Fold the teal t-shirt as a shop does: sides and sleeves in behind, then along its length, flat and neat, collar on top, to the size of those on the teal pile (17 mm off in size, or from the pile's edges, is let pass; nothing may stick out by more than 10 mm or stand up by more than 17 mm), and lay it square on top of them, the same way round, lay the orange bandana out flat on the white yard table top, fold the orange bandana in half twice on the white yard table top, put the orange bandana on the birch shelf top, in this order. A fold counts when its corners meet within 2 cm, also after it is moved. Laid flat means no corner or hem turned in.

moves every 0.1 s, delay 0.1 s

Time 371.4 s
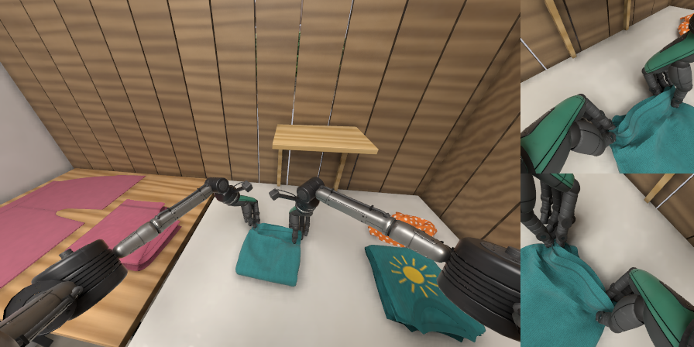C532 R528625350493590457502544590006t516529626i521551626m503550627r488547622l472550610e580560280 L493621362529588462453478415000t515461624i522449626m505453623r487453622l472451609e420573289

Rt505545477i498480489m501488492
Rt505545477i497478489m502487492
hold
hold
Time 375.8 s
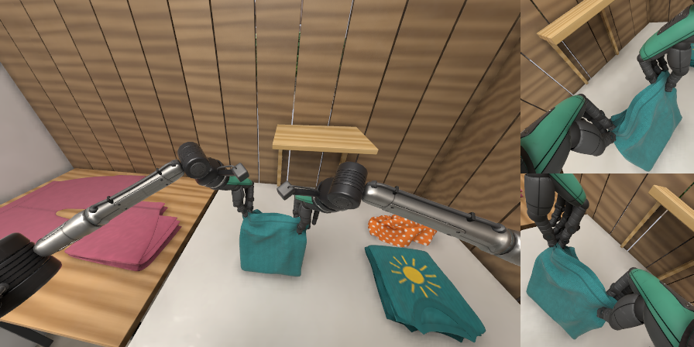C532 R524587330489599492489507599002t516535625i521553626m502550627r488547622l473549609e605550266 L488582338514598486448495415000t515461624i522449626m505453623r487453622l472451609e399561283

R498488484504500500500 L497488482504503501500
R498490487503500500500 L497491485503502501500
R499493490502500500500 L498493488502502500500
R499496493 L499495491501501500500
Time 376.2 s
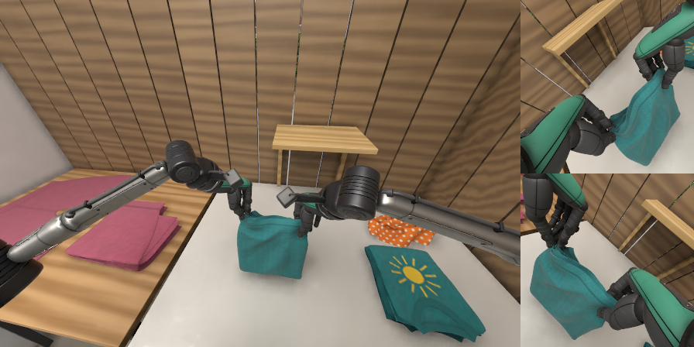C532 R524583324489599498490501599002t517535625i521553626m504551627r488547622l473549609e608549264 L487577331512599491445499416000t515461624i522448626m505453623r487453622l472451609e395559280

R499498496 L500497495501501500500
hold
hold
hold
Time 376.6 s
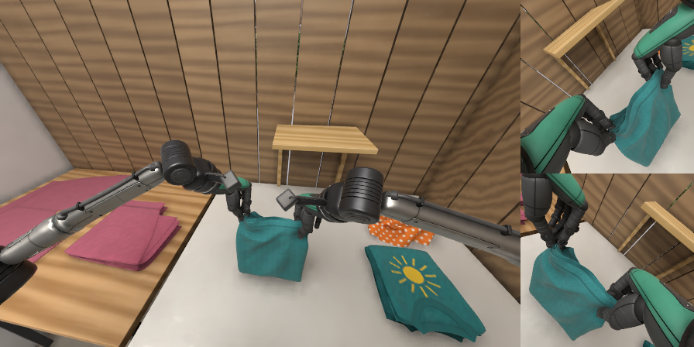C532 R523582322489599499490500599002t517535625i521553626m504551627r488547622l473549609e608549264 L487576330512599493444500417000t515461624i522448626m505453623r487453622l472451609e394558279

hold
R500499501 L500500501
R501499502501500500500 L500500502 B498500500
R501500504 L501499504 B496500500
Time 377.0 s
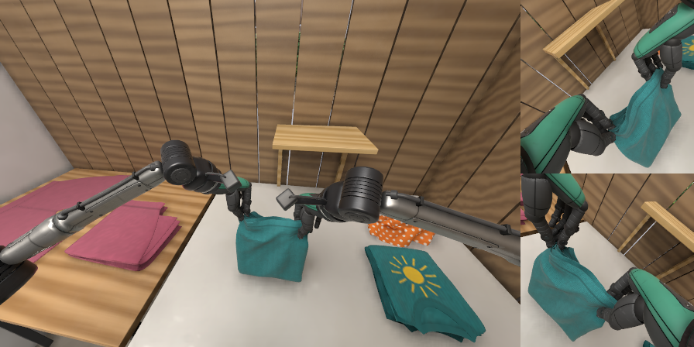C532 R523582323490599499490500599002t517535625i521553626m504551627r488547622l473549609e608549264 L487577330512599492444500417000t515461624i522448626m505453623r487453622l472451609e394558280

R501500505 L501499505 B494500500
R501499506 L501499505 B493500500
R501499508 L501500507 B492501500
R502500509 L502499510 B490501500
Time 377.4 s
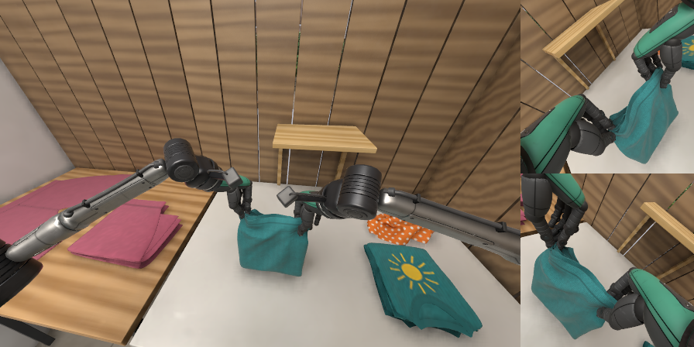C532 R524582325489599499490500599002t517535625i521553626m504551627r488547622l473549609e608549264 L487576332512599492444500417000t515461624i522448626m505453623r487453622l472451609e395558281

R502500510 L502499512 B489501500
R502499512 L502500511 B488500500
R503499512 L503500511 B487500500
R503499514 L503500514 B486501500
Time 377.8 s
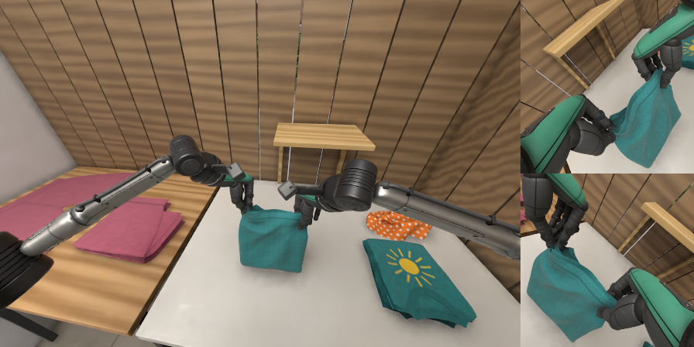C532 R525582330490599499490500599002t517535625i521553626m504551627r488547622l473549609e607549266 L488577337512599492444500417000t515461624i522448626m505453623r487453622l472451609e398559283

R503500515 L503499515 B485501500
R502499516e497496505 L502499516 B484501500
R503500516 L502500516e508497508 B483501500
R504499516 L504499516 B483501500
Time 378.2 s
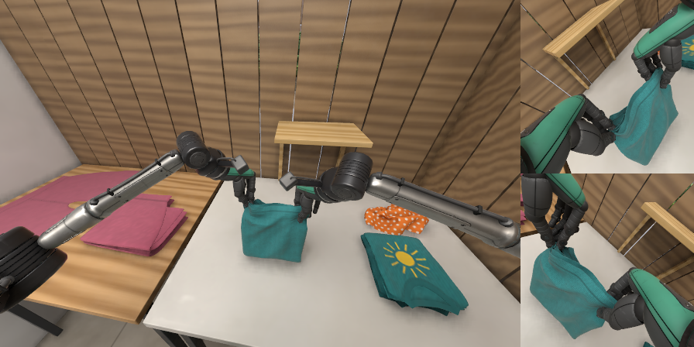C532 R526582336489599499490500599002t517535625i521553626m504551627r488547622l473549609e606549267 L489576343512599492444500417000t515461624i522448626m505453623r487453622l472451609e401559286

R504499517 L504499517 B482501500
R503499518 L504500518 B482501500
R504500517 L503500518 B482501500
R503500517 L503499517 B482501500
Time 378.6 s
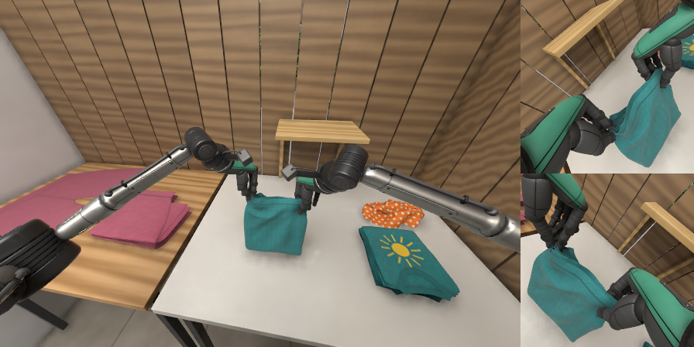C532 R527582343489599499490500599002t517535625i521553626m504551627r488547622l473549609e603548270 L491576350512599492444500417000t515460624i522448626m505453623r487453622l472451609e405559289

R503500517 L503499517 B482501500
R503499517 L504499517 B482501500
R503499517 L503500517 B483500500
R504500517 L503500516 B483500500
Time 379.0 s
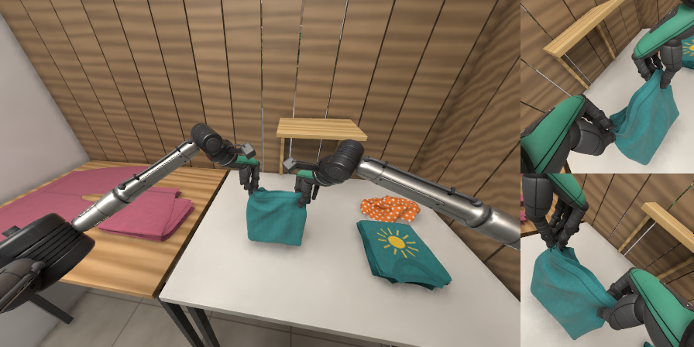C532 R528582350489599499489500599002t517535625i521553626m504551627r488547622l473549609e601548272 L492576357512599492444500417000t515460624i522448626m505453623r487453622l472451609e409558292

R504500516 L503499515 B484501500
R503500515 L503499515 B485501500
R502499514 L502500514 B486501500
R502499513 L502500513 B487500500
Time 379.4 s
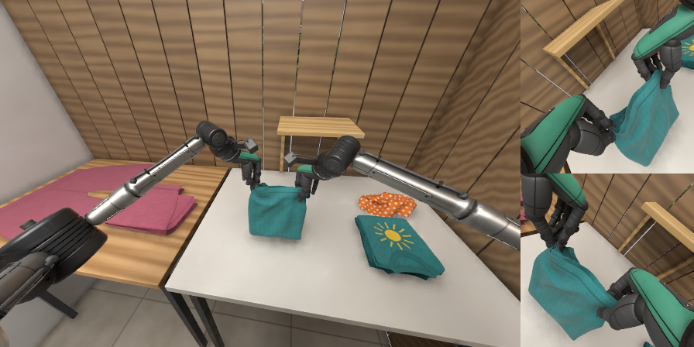C532 R530582356489599499489500599002t517535625i521553626m504551627r488547622l473549609e598548274 L493576364512599492444500417000t515460624i522448626m505453623r487453622l472451609e413558295

R503499512 L503500512 B488501500
R503499510 L503499511 B489501500
R502500509 L502500509 B490501500
R500500508 L501499508 B491500500
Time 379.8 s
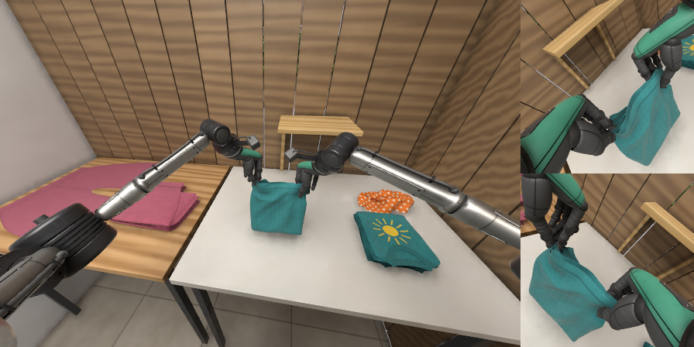C532 R531582361489599499490500599002t517535625i521553626m504551627r488547622l473549609e596548276 L494576368512599492444500417000t515460624i522449626m505453623r487453622l472451609e417557297

R501500507 L501499507 B493500500
R502499506 L501499505 B495500500
R501500504 L501500503 B496500500
R500500502 L500500503
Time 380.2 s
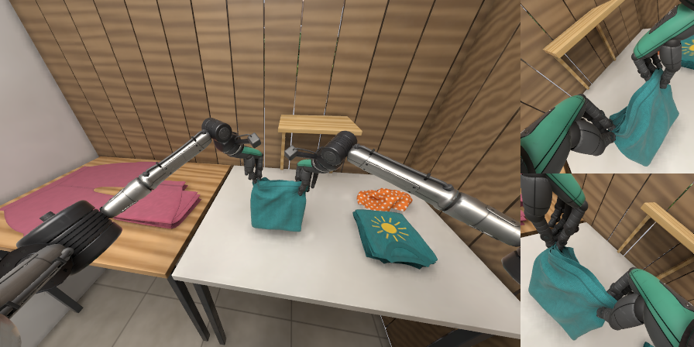C532 R531582364489599499490500599002t517535625i521553626m504551627r488547622l473549609e594548276 L494576371512599492444500417000t515460624i522449626m505453623r487453622l472451609e419556297

L500500501
hold
hold
hold
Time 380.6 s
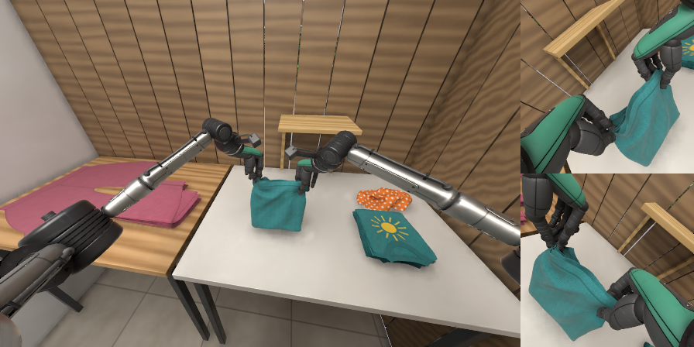C532 R531582364489599499490500599002t517535625i521553626m504551627r488547622l473549609e594548276 L495576371512599492444500417000t515460624i522449626m505453623r487453622l472451609e419556297

hold
hold
hold
hold
hold
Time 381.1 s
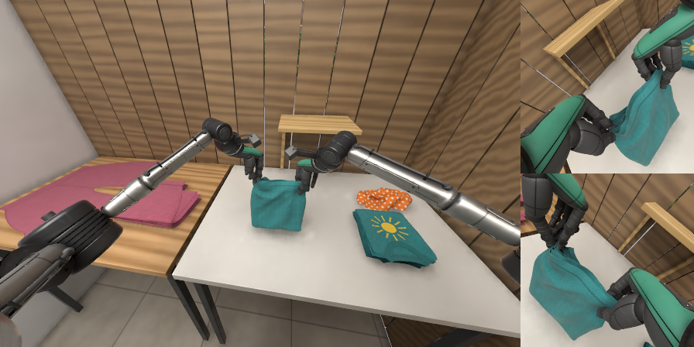C532 R531582364489599499490500599002t517535625i521553626m504551627r488547622l473549609e594548276 L494576371512599492444500417000t515460624i522449626m505453623r487453622l472451609e419556297

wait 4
R500500497501500500500 L500500496501500500500
R499500493502500500500 L499500492502500499500
R499501489503499500500 L498501487503499499500
R499501485504499500500 L497501484504498499500
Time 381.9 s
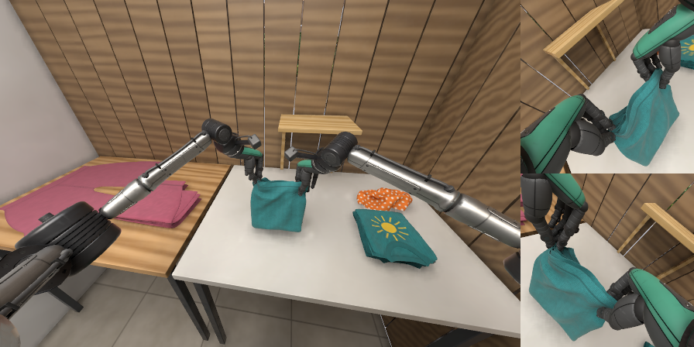C532 R531582363489599500490498599002t517535625i521553626m504551627r488547622l473549609e595548275 L495577370512599494444502417000t515460624i522449626m505453623r487453622l472451609e418557296

R498502481505499500500 L497502479505498499500
R497503478506499500500 L496503476506498498500
R497504477507498500500 L495505474507499497500
R496505477507498500500 L495506473507499497500
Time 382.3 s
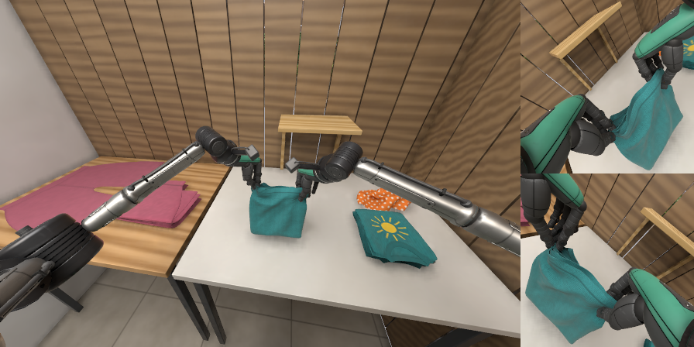C532 R530583356490599507488491599002t517535625i521553626m504551627r488547622l473549609e600550271 L493577362514599501447509416000t515460624i522449626m505453623r487453622l472451609e410560291

R497507477507499500500 L495507473507499498500
R497508477507500500500 L496508473507498498500
R497508477508500501500 L496509474507498497500
R496509477508500501500e511506484 L496510474507499497500
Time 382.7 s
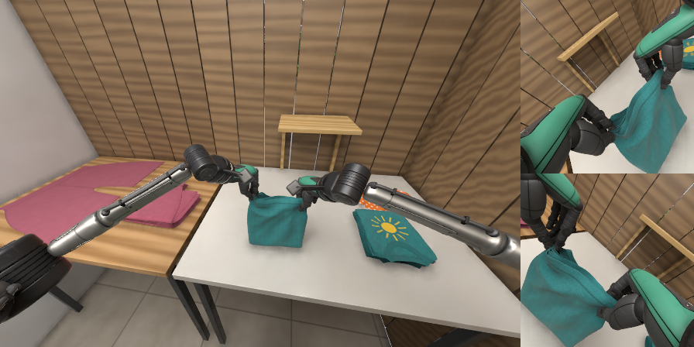C532 R529586347490598518487481597002t517535625i521553626m504551627r488547622l473549609e606553264 L492580352517598512449519416000t515460624i522448626m505453623r487453622l472451609e401563283

R496510477507500501500 L495511475507499497500
R497511479507500500500 L496513475507499497500
R497512480507499500500 L496514476507499497500
R497513480507499501500 L496515477507499497500
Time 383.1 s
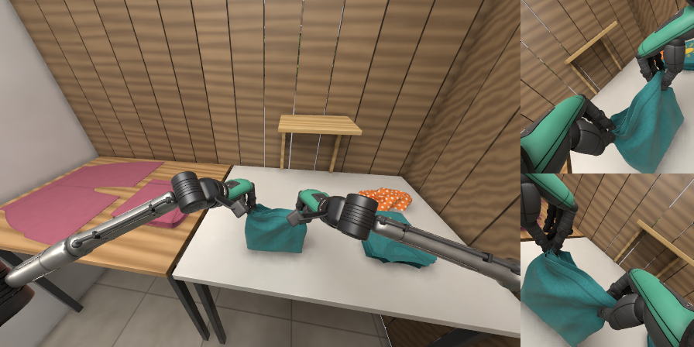C532 R528590339489595528487470595002t517535625i521553626m504551627r488547622l473549609e610556258 L490585343521595522452530418000t515460624i522448626m505453623r487453622l472451609e393565274

R497514480507500501500 L496516478506499496500
R497516480508500501500 L497517478506499496500
R497516481508500500500 L496518479507499497500
R498516482507500500500 L496519479507499497500
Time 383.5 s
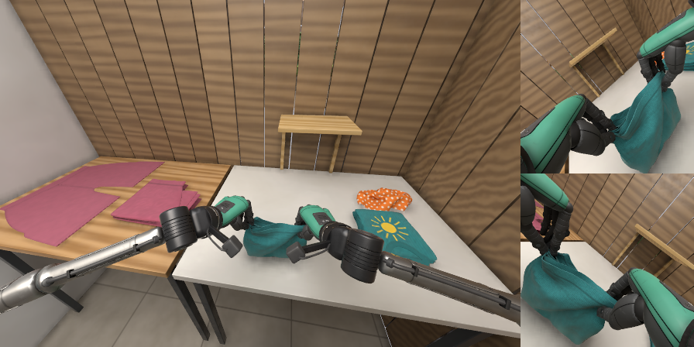C532 R526595331488592538487460591002t517536625i521553626m504551627r488547622l473549609e612561251 L489591334526591531455540420000t515460624i522448626m505453623r487453622l472451609e387566264

R498516483507500501500 L497519480506499497500e491502480
R497517483507499501500e502509486 L497520481506498497500e494503481
R498518484507499501500e501509487 L497521482506498497500e496506480
R498518485507500501500e500510487 L497521482506498497500
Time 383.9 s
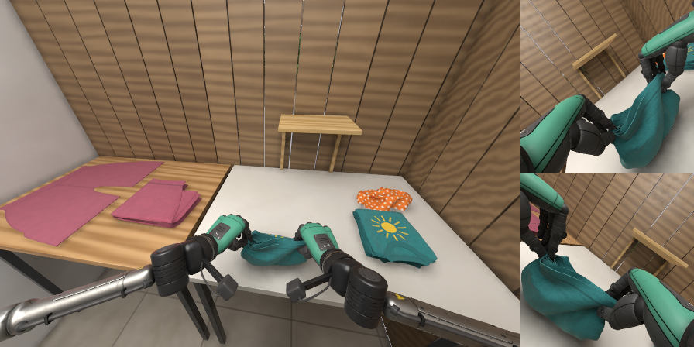C532 R526602325487587547487451586002t517536625i521554627m504551627r488547622l473549609e613566245 L487599326529587540458549424000t515460624i522448626m505453623r487453622l472451609e384567256

R497519485507500501500 L498522483506499497500
R498518486507500500500 L498522485507499498500
R498519487506499500500 L498522487506498498500
R499518490506500500500 L498520489506498497500
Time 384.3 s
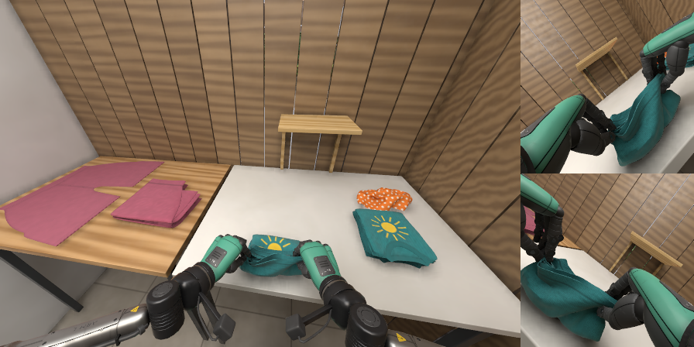C532 R525609319486582555487443581001t517536625i521554627m504551627r488547622l473549609e613570240 L487607320531582548462557428000t515460624i522448626m505453623r487453622l472451609e383571246

R499516492506500501500 L498518491505499497500
R499514493505500501500 L499517493504500498500
R499512494504500501500 L499514495504500498500
R499511496504500501500 L499513496
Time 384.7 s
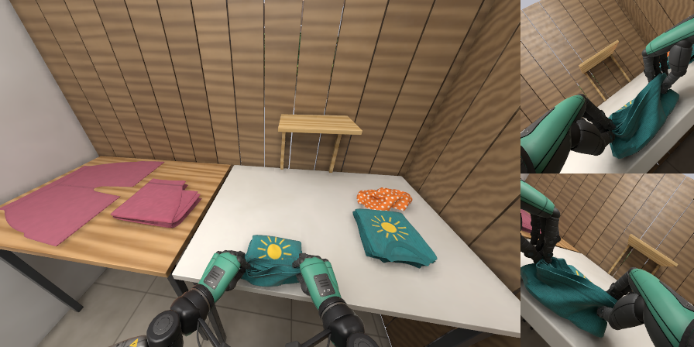C532 R524615316485577562487437576001t517536625i521554627m504551627r488547622l473549609e612574236 L486615316533577554465563431000t514459623i522448626m505454623r487453622l472451609e385575239

R499509497 L499510496503500499500
R500506497502500500500 L500507497
R500503498 L500504499
hold
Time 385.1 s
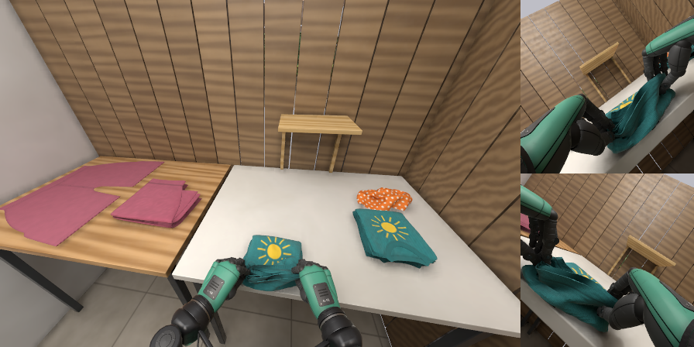C532 R524619314484575565488433574001t517536625i521554627m504552627r488547622l473549609e611576234 L486619315534574557466567434000t514459623i522448626m505454623r487453622l472451609e386577235

hold
hold
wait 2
R500495502499500500500 L500494501499500500500
R501490503497500500500 L500488503497500501500
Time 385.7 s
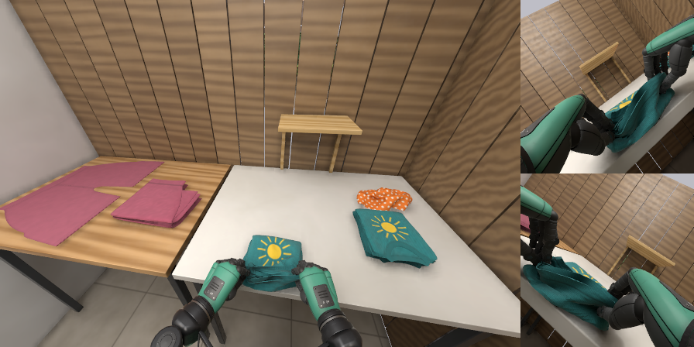C532 R524619314485574565488433573001t517536625i521554627m504552627r488547622l473549609e611576234 L486619315534574557466567434000t514459623i522448626m505454623r487453622l472451609e387578235

R501483506494500500500e505489508 L500480506495501502500
R501478508492500499500e505486512 L501475508494501503500
R501472511490500498500 L502470511492501504500
R502470512489501498500 L502467513491501505500
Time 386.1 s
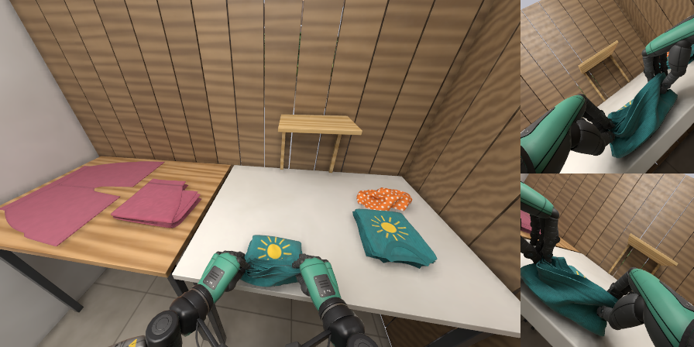C532 R524614316485579560488439578001t517536625i521554627m504552627r488547622l473549609e612573237 L486613316533578552464562430000t514459623i522448626m505454623r487453622l472451609e384574240

R502469513489501499500 L503466515490501505500
R502470514489500499500 L503467515490501505500
R502471515489500499500 L503468516490501504500
R502471517491500500500 L503469518491502503500
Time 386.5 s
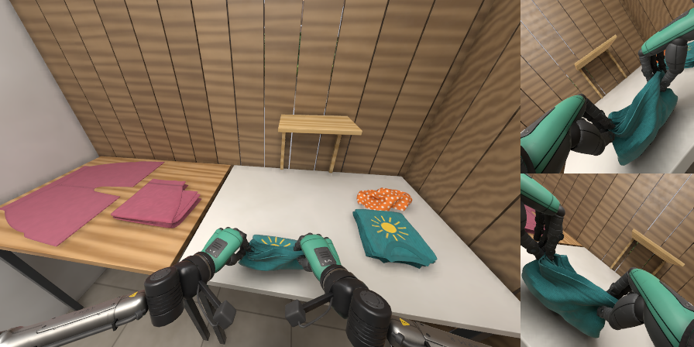C532 R525602321487587547487451587001t517536625i521554627m504551627r488547622l473549609e613567243 L487600322528587541459550424000t514459623i522448626m505454623r487453622l472451609e383568252

R503472519492500500500e499481520 L504469521492502503500
R504473521492500500500 L504470523492502503500
R504473523491500500500 L504470525492502503500
R503475524491500500500 L504472527492501503500
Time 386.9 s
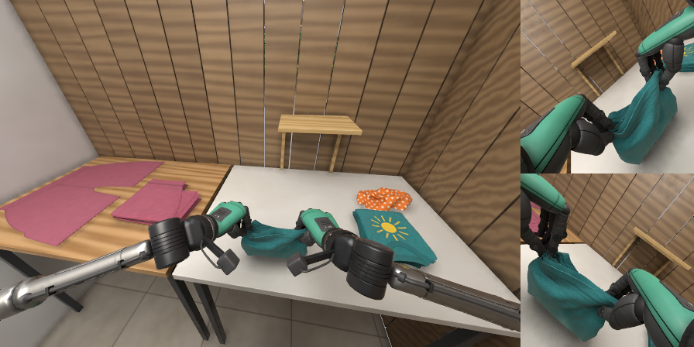C532 R526591328488592536487462592001t517536625i521554627m504551627r488547622l473549609e613560251 L488588329525592530455539420000t514459623i522448626m505454623r487453622l472451609e386565263

R503478525492500499500 L505474528492501503500e519495531
R504481525492500499500 L506477528493502503500
R505483526493500500500 L505481529494502503500
R504485526495500501500 L505485529494501502500
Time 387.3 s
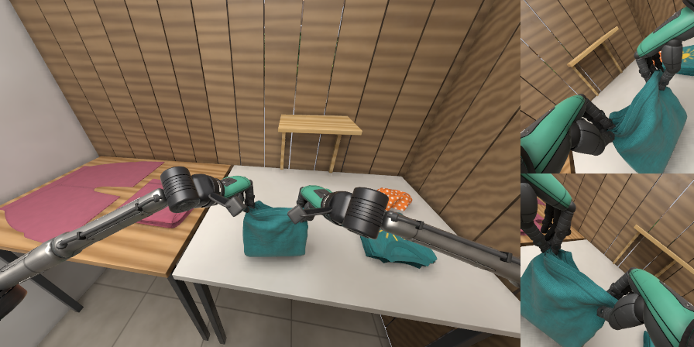C532 R527582337488596525487474596001t517536625i521554627m504551627r488547622l473549609e610554259 L490577340521596520452528417000t514459623i522448626m505454623r487453622l472451609e393563275

R504488526496500500500 L505487530495501502500
R504489527496500500500 L505488530496501501500
R504491526497500500500 L505489529497501501500t506466481
R504493525497500500500 L504491528498500501500
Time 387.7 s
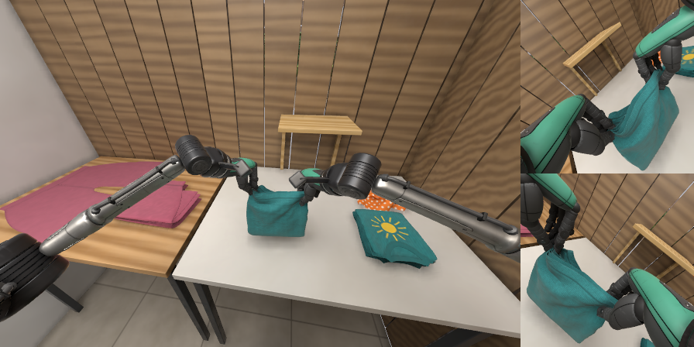C532 R529577348488598518487480597001t517536625i521554627m504551627r488547622l473549609e606551265 L492572352519598512449520416000t514458623i522448626m505454623r487453622l472451609e402562285

R504494522498501500500e491492511 L504493525498500501500
R504495520498501500500 L504495522498500501500
R503496517498500500500 L503496519
R503499514498500500500 L502498516499500501500
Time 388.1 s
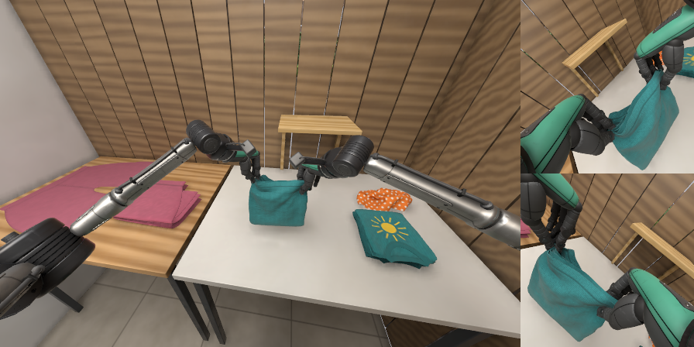C532 R530574357488598515487484598001t517536625i521554627m504551627r488547622l473549609e602549270 L493569362517598508448516416000t514458623i522448626m505454623r487453622l472451609e410560291

R501498511 L502498513
R501499509 L502499510
R501499505 L501499505500500500500
L500499502
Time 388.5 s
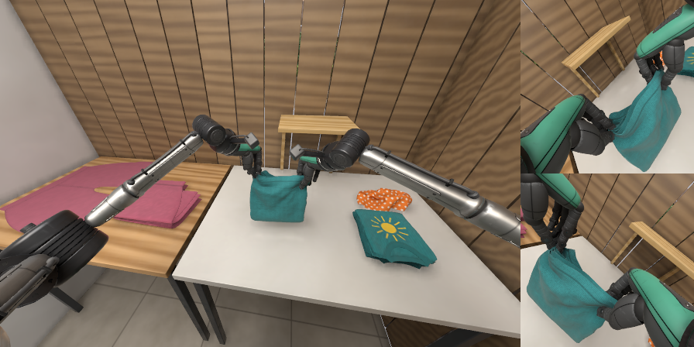C532 R531574362488598513487486598001t517536625i521554627m504551627r488547622l473549609e599548272 L494569368517598506448514416000t514458623i522448626m505454623r487453622l472451609e414558294

hold
hold
R500500500499500500500
hold
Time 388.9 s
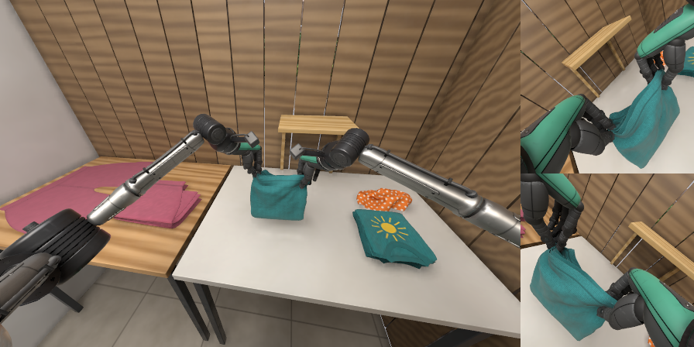C532 R531574363488598513487485598001t517536625i521554627m504551627r488547622l473549609e599548273 L494569368516598506448514416000t514458623i522448626m505454623r487453622l472451609e414558294

hold
hold
R500499499
hold
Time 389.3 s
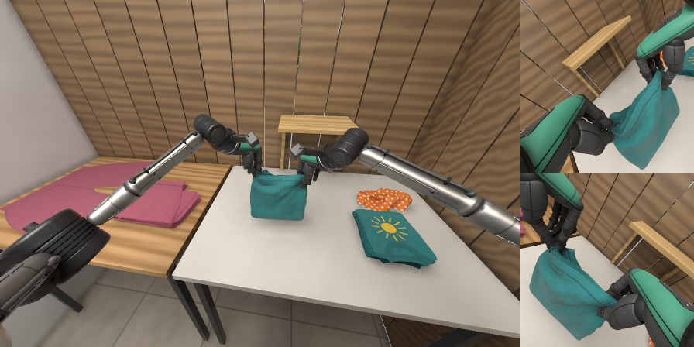C532 R532574363488598512487486598001t517536625i521554627m504551627r488547622l473549609e599548273 L494569368517598506448514416000t514458623i522448626m505454623r487453622l472451609e414558294

hold
hold
hold
hold
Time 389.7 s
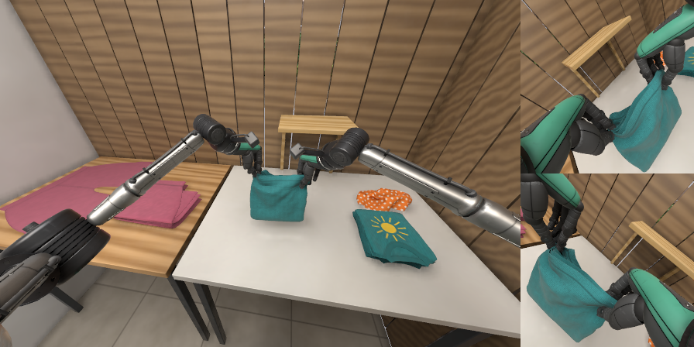C532 R531574363488598512487486598001t517536625i521554627m504551627r488547622l473549609e599548273 L494569368517598506448514416000t514458623i522448626m505454623r487453622l472451609e414558294

hold
hold
hold
hold
